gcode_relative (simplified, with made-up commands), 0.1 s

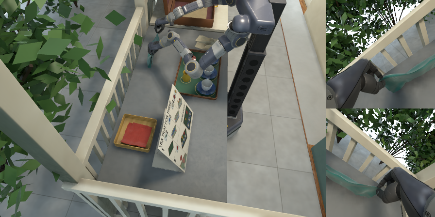R 610 -182 134, 22 0 -98, 98 -1 22, 0, tips 15 40 123, 17 54 124, 6 45 63, -10 43 56, -22 42 51. L 610 76 133, 22 0 -98, -98 1 -22, 0, tips 15 -39 124, 16 -54 125, 7 -45 63, -10 -43 56, -22 -42 51. Base. Camera 318 1334 1270, 9 -56 -82, -99 -16 0

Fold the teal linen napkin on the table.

T1 G91 G1 X-1.2 Y0.0 Z-0.2
T2 G91 G1 X-1.0 Y0.0 Z-0.4
